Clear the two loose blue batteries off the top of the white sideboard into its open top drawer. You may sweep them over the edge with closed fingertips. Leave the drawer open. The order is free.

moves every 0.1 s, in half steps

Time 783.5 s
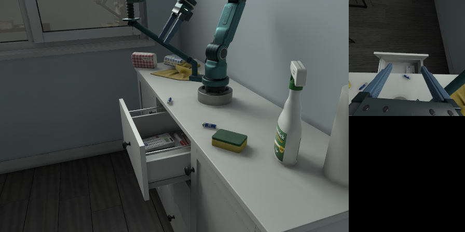C525 R485551522444582487475497597080

R500500500500500500466
R501502496
R503508490501502498500
R505516481501504498500
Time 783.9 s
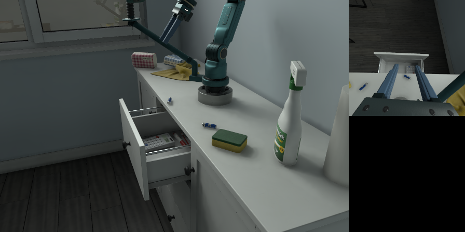C525 R486552522444582488475498597046

R511526468501508496500
R516536457501512496500
R520542447501514496500
R524546442501516498500
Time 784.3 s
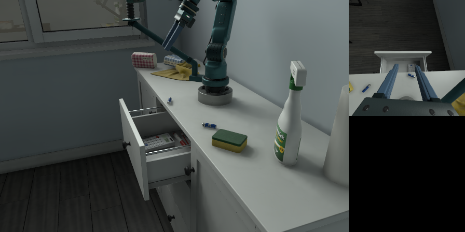C525 R488558515445583492481497598046

R529548437502518499500
R534552434502520501500
R541556430502522501500
R550564426502524501500
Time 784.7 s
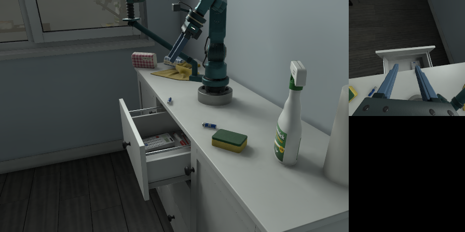C525 R493566504445583500492495600046

R560572421501526502500
R569578417499528502500
R576584415499530502500
R581588414498532501500
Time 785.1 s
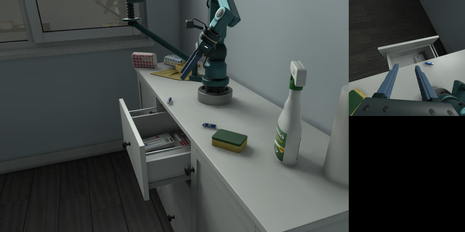C525 R504578490444582509508494600046

R583592412496534501500
R586596415494534500500
R588598418492532500500
R587596422492532500500
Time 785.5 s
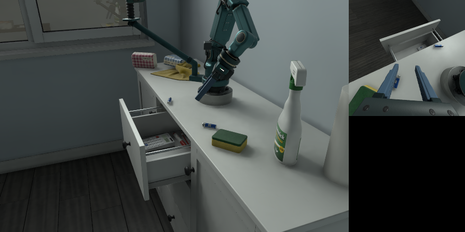C525 R517593477444581518526497597046

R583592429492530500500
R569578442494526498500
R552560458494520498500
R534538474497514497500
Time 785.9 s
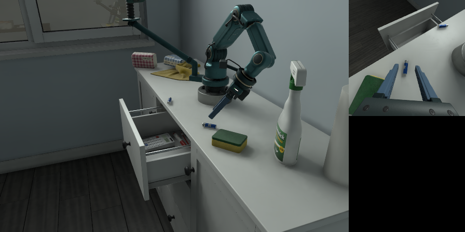C525 R528605468446581523539499592046

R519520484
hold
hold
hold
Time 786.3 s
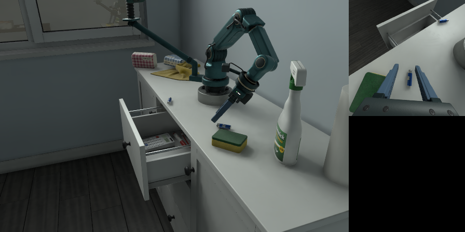C525 R530607467448582524541500591046

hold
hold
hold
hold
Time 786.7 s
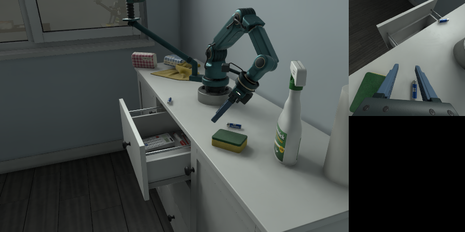C525 R530607467448582524541500591046

R503500503502502494500
R507498504502504484500
R514496510505508466500
R522496512507512450500
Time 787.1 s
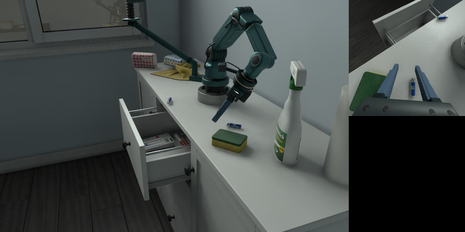C525 R531606468458587526543494590046

R529494514507514436500
R536494514506516429500
R538492512500516428500
R539492508495516426500
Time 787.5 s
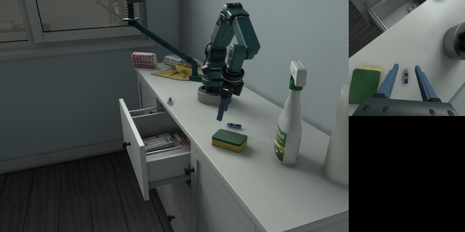C525 R536606470496595531544474586046

R538492504488516427500
R537494501482516427500
R532496496475514431500
R528498495465514437500
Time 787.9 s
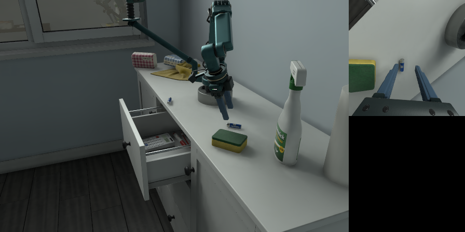C525 R542605470536591520539466585046

R518500494456512447500
R505504495448510462500
R493508494444506479500
R486510496446504494500
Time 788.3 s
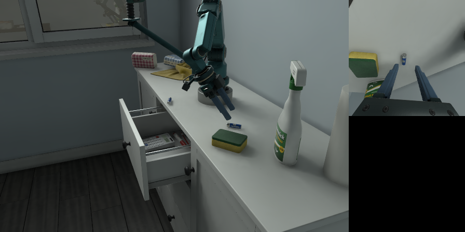C525 R543606470555583493538483591046

R486508498456502503500
R487506501469502506500
R492504500
R496502501493500504500
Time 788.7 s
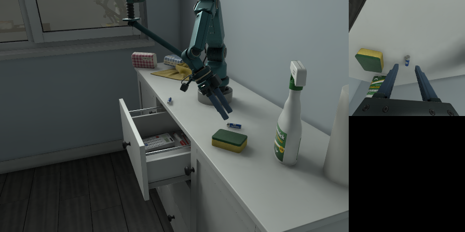C525 R541607469553582478539499592046

hold
hold
hold
R512516495501500498500
R521530491
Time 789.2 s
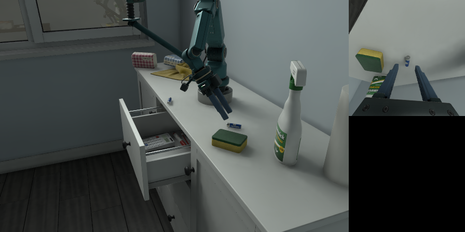C525 R541607469552582477539500592046

R528540489
R528542489
R523536492
R519528492
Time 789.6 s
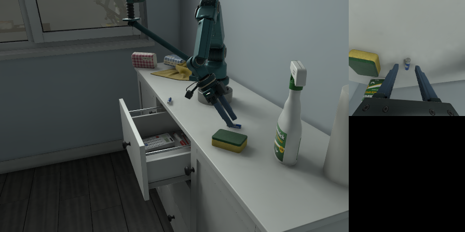C525 R546613468553582478539500592046

R512518495
R507510496
hold
hold
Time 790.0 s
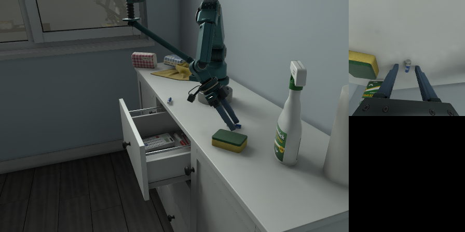C525 R547616467553582478539500592046

hold
R500500500500500500460
R500500500500500500460
R500500500500500500463
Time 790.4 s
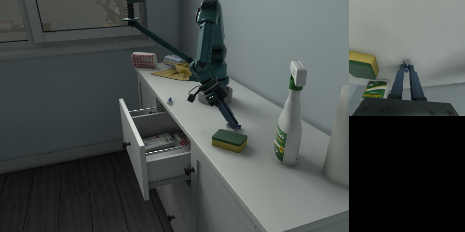C525 R547616467553582478539500592013

hold
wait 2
R491492504498502499500
R477480508499504498500
R454458519497508497500
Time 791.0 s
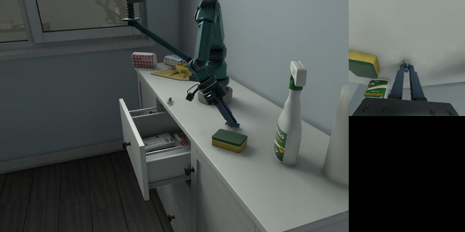C525 R545614468553581476540500591013

R428442529497514497500
R403438539498518499500
R384446548499522502500
R368462552499526504500
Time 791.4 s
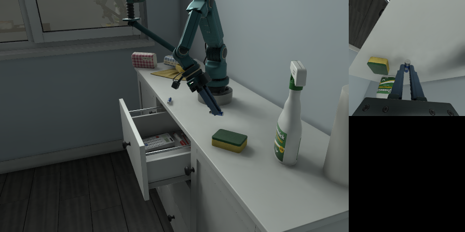C525 R530605474551580469550502587013

R360476554501528504500
R354492553501530504500
R351506548500530506500
R350522535498532508500
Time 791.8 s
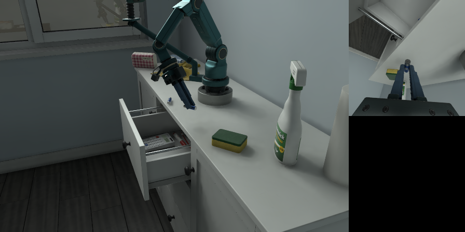C525 R507603482544581461563503578013

R351538523496534507500
R362564513496534507500
R383592511499532504500
R416620513501528502500
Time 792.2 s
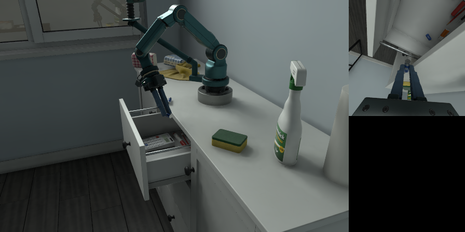C525 R486613484534581453576506565013

R448638517504524499500
R474650522507520498500
R491654527507516496500
R499654527507512498500
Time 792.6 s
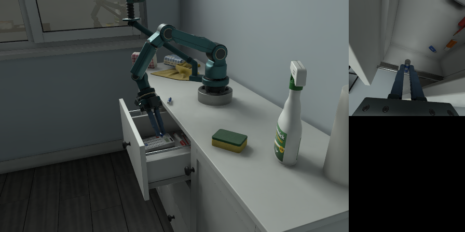C525 R482637487531582452582502557013

R505652528509508498500
R509644527
R515634529508504502500
R520612526
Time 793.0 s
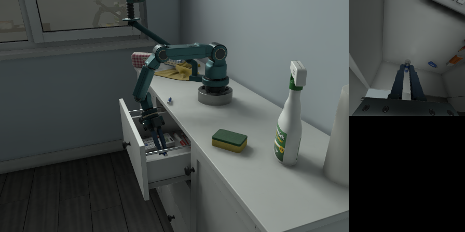C525 R483660492530583454584500555013

R521590524
R518564517504502501500
R513544512
hold
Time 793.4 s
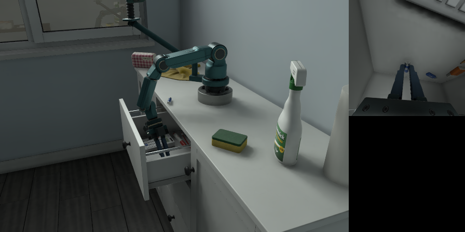C525 R486670494529584455584499554013

R503512503501500502515
R501504502
hold
R500500500500500500500
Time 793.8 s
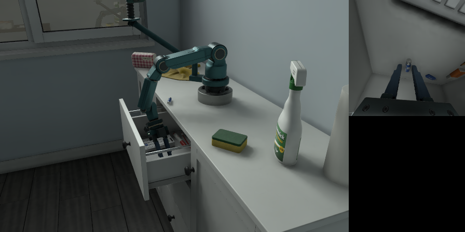C525 R486671495528585455584500554028

hold
hold
hold
hold
R491488502504502499500
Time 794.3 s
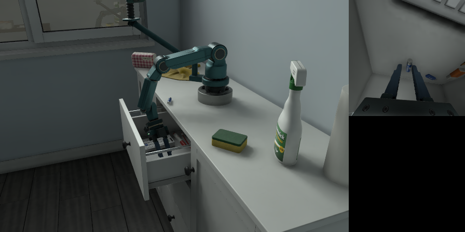C525 R486671495529585455584500554028

R484472504511504499500
R471444507519510497500
R462420511530514497500
R461402516535518499500
